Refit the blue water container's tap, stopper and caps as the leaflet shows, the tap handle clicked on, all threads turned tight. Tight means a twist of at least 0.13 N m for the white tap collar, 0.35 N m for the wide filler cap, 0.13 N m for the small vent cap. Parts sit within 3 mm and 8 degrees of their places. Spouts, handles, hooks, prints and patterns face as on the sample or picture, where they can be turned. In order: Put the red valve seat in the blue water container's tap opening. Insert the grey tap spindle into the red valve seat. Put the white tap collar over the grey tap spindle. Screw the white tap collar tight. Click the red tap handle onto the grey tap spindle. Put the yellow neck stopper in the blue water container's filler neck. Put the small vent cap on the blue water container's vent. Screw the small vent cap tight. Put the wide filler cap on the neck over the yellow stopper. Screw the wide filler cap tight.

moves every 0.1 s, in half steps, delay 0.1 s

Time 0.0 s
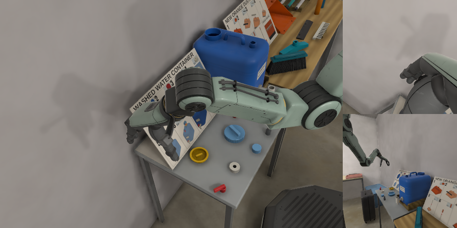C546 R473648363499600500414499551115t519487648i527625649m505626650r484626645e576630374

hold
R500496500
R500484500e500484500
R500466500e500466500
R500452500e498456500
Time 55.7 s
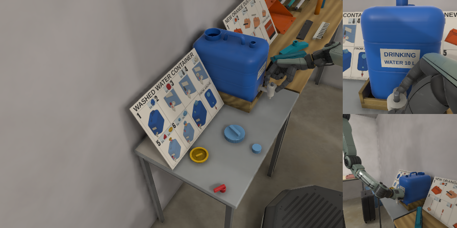C546 R591711488444576468434483574019t520528648i521579650m508552586r487548576e640627416

R508504493486558530500m500500496r500500497
R504504491493558525500m500500496r500501497
R502502490499560514500m500500496r500501497
R500500490501554506500
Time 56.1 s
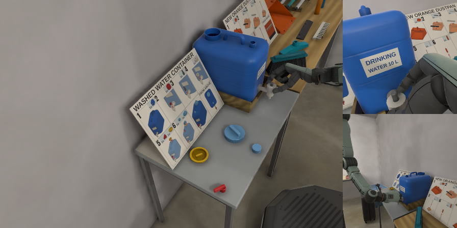C546 R592711487420559490475483595019t520528649i521579650m508552581r487549572e639630402

R498500491502542502500m500501497r500501497
R499500496502528500500
hold
Rm500501499r500502499
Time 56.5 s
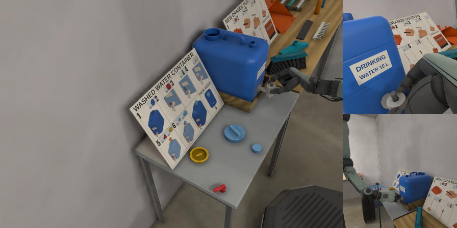C546 R592711487419557515507483598019t520528648i521579650m508553576r487550568e638630386

hold
hold
Rt501515497i502485496
Rt500503500i500497500r500499500
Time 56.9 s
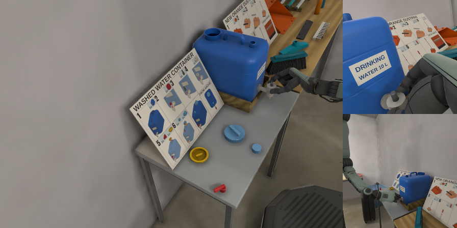C546 R592711487419557516508483598019t520528648i521579650m508554576r487552567e638630385

Rt500499500i500501500
hold
Rt500500499i500501500
Rt500500499i500501500
Rt500497500i500504500
Rt500494500i499508499m500499506r500498505
Rm500498509r500499506
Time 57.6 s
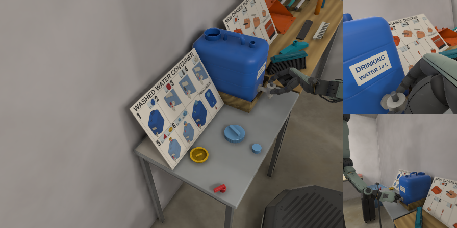C546 R592711487419557517508483598026t520524648i521584650m508554576r487551568e638630385

Rt500498500i499504500m500498509r500499506
R500500500500496500500t500502500m500500507r500499507
R500500502500486500500m500500505r500499506
R499498506500474500500
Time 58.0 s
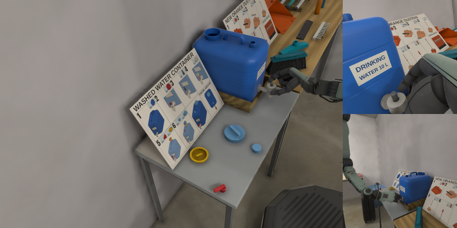C546 R592711487419557516507483598031t520521648i520590650m508552586r487549575e638630386

R500500508501456496500r500500502
R500500510502444490500
R498496510504440482500
R496494507507440475500
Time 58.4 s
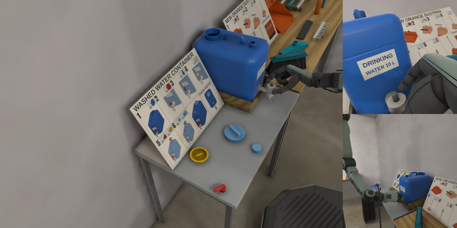C546 R591711487420559492477481596029t520522648i520590650m508552589r487549580e639630401

R493494505514442470500
R491494502520444472500
R491494502522444474500
R493494503521450480500t500502501i500497500
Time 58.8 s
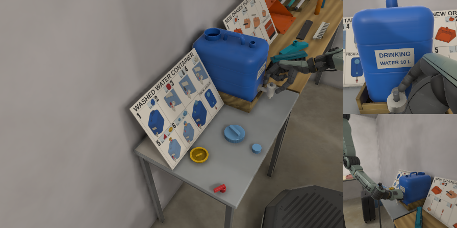C546 R591711487442576469436482574029t520522648i520590650m508552589r487549580e640627415

R495496503515462487500t500504501i500495500
R498498502509476494500t500505500i500495500
R498498500t500505500i500495500
R498498500500498500500t499505500i500494500
